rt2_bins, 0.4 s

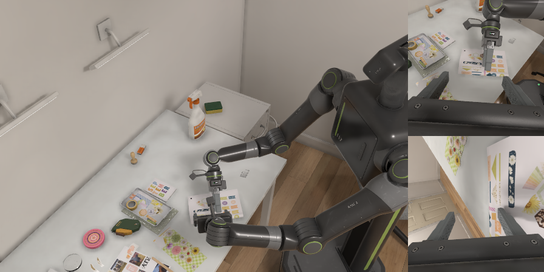R 590 -93 117, 7 78 -62, -6 -62 -79, 80. L 643 25 261, -7 -76 -64, -100 9 0, 100. Camera 813 808 1436, -14 -70 -70, -98 21 -2

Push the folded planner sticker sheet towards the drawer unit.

0 129 128 125 129 129 128 70 128 128 128 128 128 128 23
